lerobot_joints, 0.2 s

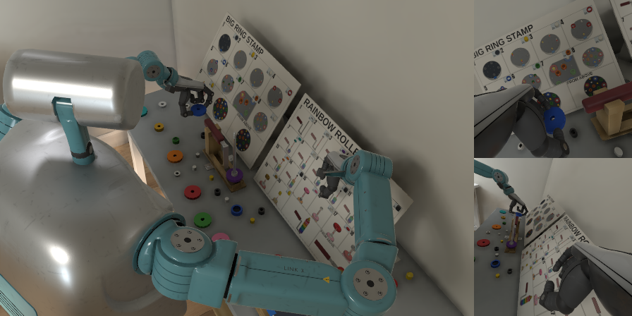R joints 81 60 -73 97 100 -57 1, 520 -230 1003, -18 26 -95, 82 57 0, 12, tips 17 28 106, 17 67 107, 6 43 74. L joints 60 48 -58 79 71 -48 20, 606 264 888, -4 -31 -95, -99 15 0, 26, tips 17 -19 106, 16 -75 108, 6 -43 63. Torso joints 311. Base. Camera -254 -628 1975, 53 45 -72, 66 -75 1
{"right_j1.pos": 80.5, "right_j2.pos": 60.1, "right_j3.pos": -72.6, "right_j4.pos": 96.6, "right_j5.pos": 99.8, "right_j6.pos": -56.5, "right_j7.pos": 1.3, "right_grip.pos": 13, "right_thumb_x.pos": 17.3, "right_thumb_y.pos": 27.7, "right_thumb_z.pos": 106.1, "right_index_x.pos": 17.4, "right_index_y.pos": 66.6, "right_index_z.pos": 107.5, "right_middle_x.pos": 6.3, "right_middle_y.pos": 43.3, "right_middle_z.pos": 74.5, "left_j1.pos": 60.3, "left_j2.pos": 47.7, "left_j3.pos": -58.2, "left_j4.pos": 79.1, "left_j5.pos": 71.2, "left_j6.pos": -47.8, "left_j7.pos": 20.5, "left_grip.pos": 27, "left_thumb_x.pos": 16.5, "left_thumb_y.pos": -18.8, "left_thumb_z.pos": 106.4, "left_index_x.pos": 16.2, "left_index_y.pos": -75.5, "left_index_z.pos": 107.6, "left_middle_x.pos": 6.2, "left_middle_y.pos": -43.3, "left_middle_z.pos": 63.4, "t1.pos": 310.9, "forward.pos": 0.0, "left.pos": 0.0, "turn_left.pos": 0.0}

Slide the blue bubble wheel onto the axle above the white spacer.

{"right_j1.pos": 80.5, "right_j2.pos": 60.2, "right_j3.pos": -72.7, "right_j4.pos": 96.7, "right_j5.pos": 99.7, "right_j6.pos": -56.5, "right_j7.pos": 1.3, "right_grip.pos": 13, "right_thumb_x.pos": 17.3, "right_thumb_y.pos": 27.6, "right_thumb_z.pos": 106.0, "right_index_x.pos": 17.3, "right_index_y.pos": 66.6, "right_index_z.pos": 107.4, "right_middle_x.pos": 6.5, "right_middle_y.pos": 43.4, "right_middle_z.pos": 74.2, "left_j1.pos": 62.9, "left_j2.pos": 47.9, "left_j3.pos": -57.9, "left_j4.pos": 86.8, "left_j5.pos": 69.2, "left_j6.pos": -53.3, "left_j7.pos": 26.5, "left_grip.pos": 11, "left_thumb_x.pos": 16.6, "left_thumb_y.pos": -22.8, "left_thumb_z.pos": 105.5, "left_index_x.pos": 16.6, "left_index_y.pos": -70.7, "left_index_z.pos": 106.6, "left_middle_x.pos": 6.2, "left_middle_y.pos": -45.4, "left_middle_z.pos": 62.8, "t1.pos": 310.9, "forward.pos": 0.0, "left.pos": 0.1, "turn_left.pos": 0.0}
